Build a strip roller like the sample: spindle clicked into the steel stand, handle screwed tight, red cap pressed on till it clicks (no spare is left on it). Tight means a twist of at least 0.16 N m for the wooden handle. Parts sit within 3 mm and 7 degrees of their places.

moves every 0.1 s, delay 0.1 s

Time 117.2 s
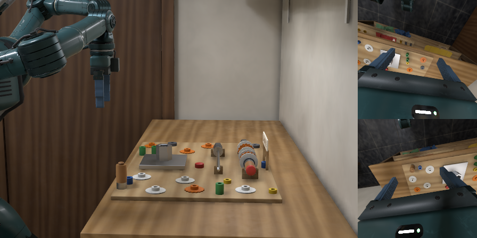C510 R449554605500600500501500600110e427517536 L435542698501600500500500600110e375485744

hold
R500497500 L500497500
R500490500e500491500 L500491500e500491500
R500482500e500482500 L500482500e500482500
R500477500e500478500 L500477500e500478500
R500475500e500477501 L500475500e499478499
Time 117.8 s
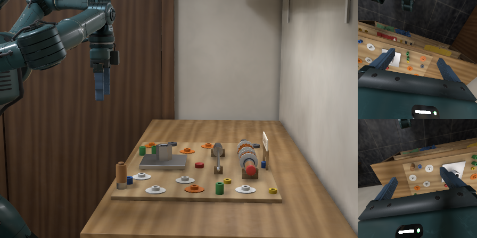C510 R449548605500600500501500600110e427512536 L435536698501600500500500600110e375481744

R500477500e500478501 L500477500e499479499
R500481500e500481500 L500481500e500481500
R500487500e500484499 L500486500e501482501
R500494500e500490499 Le501488502
hold
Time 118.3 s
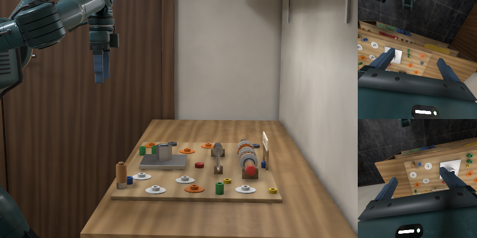C510 R449537605500600500501500600110e427500536 L434526698501600500500500600110e375469744

hold
hold
hold
hold
B503503499
B507510497
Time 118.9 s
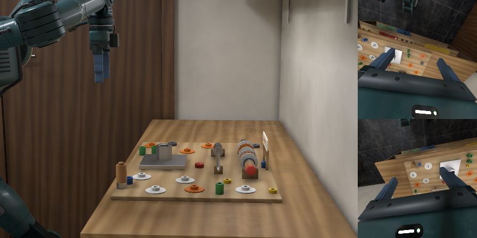C510 R449538605500600500501500600110e427500536 L434526698501600500500500600110e375469744

B512516496
B517522494
B522527493
B524531492
B526532491
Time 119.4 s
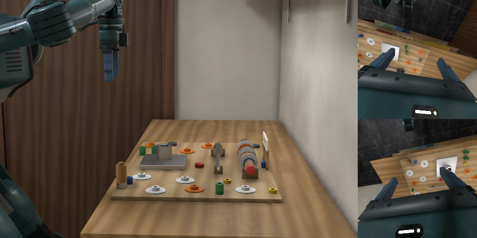C510 R456537613500600500503500600110e433500544 L443526705501600501502499600110e385469753

B526532491
B526533491
B524531492
B521527492
B517522494
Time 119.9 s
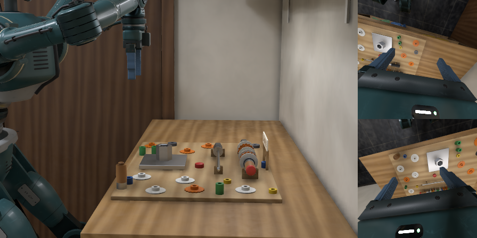C510 R472538629500600500506500600110e446500561 L462526722501600500506500600110e407469773

B513517495
B509511497
B504504499
hold
hold
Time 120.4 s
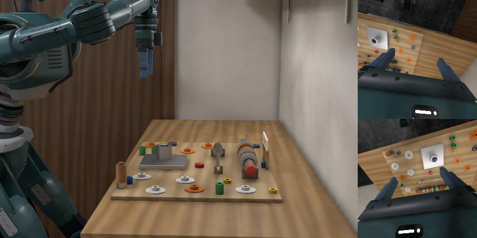C510 R477538634500600500508500600110e450500566 L469526727500600500507500600110e413469777

hold
hold
hold
hold
R500502499499497500460 L503501501500501497460
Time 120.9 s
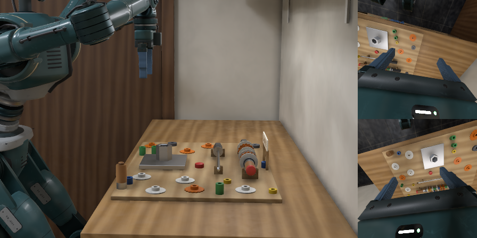C510 R477538633500600500508500600110e450500565 L468526726501600500507500600110e413469777

R499505499498494501460e499494501 L507502502500503494460
R498509498496490501460e499491503 L512503503501506489460
R499511496494486501460e501495504 L518504504501509483500
R499512495493484501460e502498504 L524506505499511477500
R499513496493483501460e501493505 L530506506496513471460
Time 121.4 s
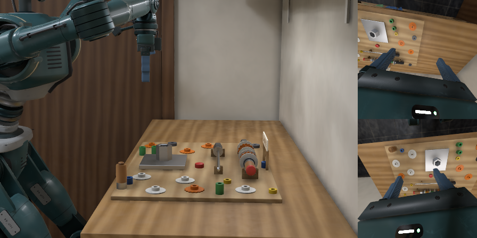C510 R476542632499600492490507599075e450498566 L475528728522598500517496598103e410472780

R498513496493483501466e502494507 L533506506495515466460
R498512496493483502500e503499506 L535504505496516463460e484573532
R499513496493483502500e503499506 L534504502502518464462e490571521
R500513495493483501500e501492507 L533504499510520465500
R499513495493484501500e501493506 L530505493514521467500
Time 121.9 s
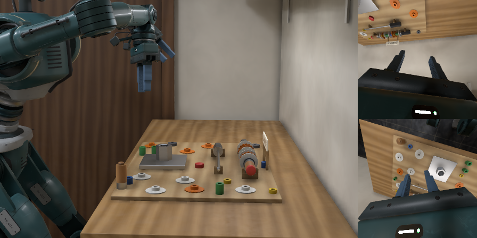C510 R476549629501598479458520588037e451496569 L494530731573565482541479589058e403503795

R499512496493484501500e502499504 L529507487514522467500
R500513496494484502500e503503504 L528507479512523467500
R499513496494484502500 L525507471511524468500
R499512496493484501500 L521508463512525469500
R500512496493484501500 L517511459514524470500
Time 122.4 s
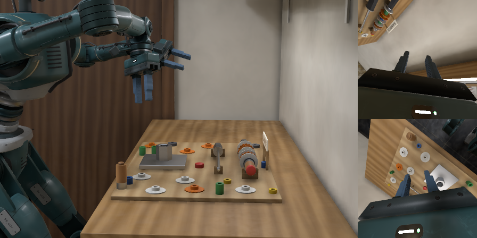C510 R475556627507594468432528568037e452496572 L509534720587521455545432557043e404533794

R500510497494486501500 L512511462515520474500
R500508497496489501500 L507510469515516480500
R499508497496490501500 L505509473515515482500
R500508498496490501500 L504510475515514483500
R500508498496490501500 L502513477516513484500
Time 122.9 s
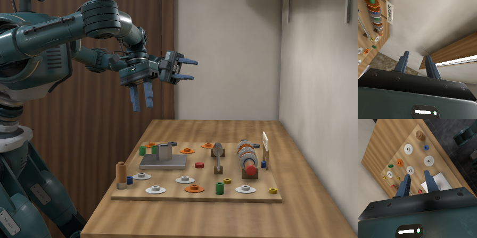C510 R475561625514591461418533546037e454497574 L514539701571502430523405521043e418538790

R500508498496489501500 L501514477517513485500e524485493
R500508498495488501500 L500515474519515483500
R500510497494486501500e501493506 L498521470524518480500
R500512496494484501500e500488509 L497525469528520478500
R500512497494484501500e501494508 L497528472530520478500
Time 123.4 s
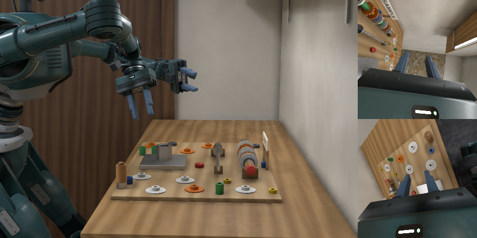C510 R475567624522587456409534522037e455497576 L514548686549512414488403480043e433529785

R500512497494484501500 L497528477530519480500
R500511498494486501500e501495507 L497526483527517483500
R500510500495487501500e496466525 L498524487524516485500
R499509501496488502500e483429555 L499522491522514487500
R500504497496492501500e477432560 L500519495521512489500
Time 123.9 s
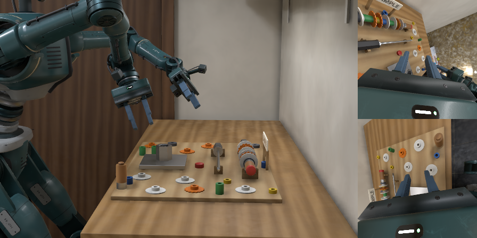C510 R475573623533583455406533491037e454490583 L513562674529544415446434448043e448515774

R501500495e484467534 L500518496520511489500
L501515496517509491500
L501509497509505495500
hold
hold
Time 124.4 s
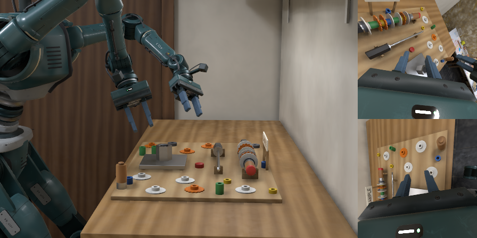C510 R475574622535582454406532486037e448472599 L513569672525562425429459443043e455504764

hold
L501502500503501499500
L502504500506503498500
L503506500509505496500
L503510501512506495500
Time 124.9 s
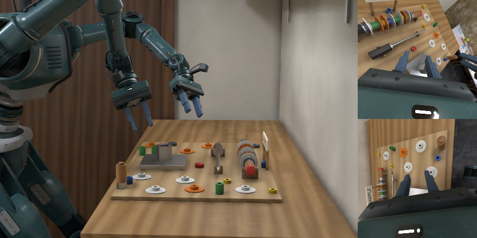C510 R475574622535582454406532486037e448472599 L514570672524566429427464442043e456502762

L504510501514507494500
L505511502515507493500
L505511502515507493500e507488479
L505510502515507493500e506490480
L505510502514507493500e506491479
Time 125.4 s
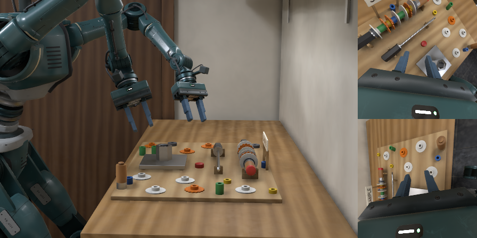C510 R475574622535582454406532486037e448472599 L516576673525580445416489446043e460494751

L506510502515507494500e506493478
L506510501515507494500e506494477
L505510501515507493500e505495479
L505509502515507493500e505497479
L506509502514508493500e504498480
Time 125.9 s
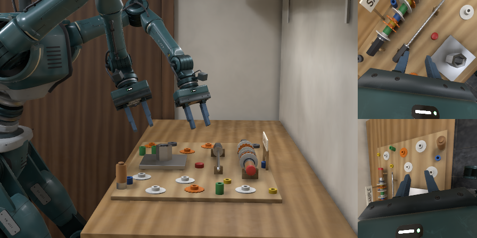C510 R475574622535582454406532486037e448472599 L519582674529590466410514459043e463490739

L506509502514508493500e504500480
L506509502515507494500e504502481
L506508501515507494500e505505482
L506508500514507493500e505507484
L506508501514507492500e504507484
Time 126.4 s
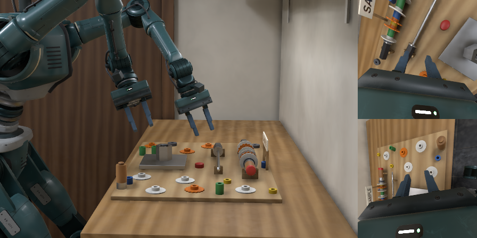C510 R475574622535582454406532486037e448472599 L522587674537592488408534479043e466491729

L506508501515507493500e504508484
L506507501515507493500e504510486
L506507501513507494500e504511488
L504506500510505495500e503511492
L502504500507503497500e502508495
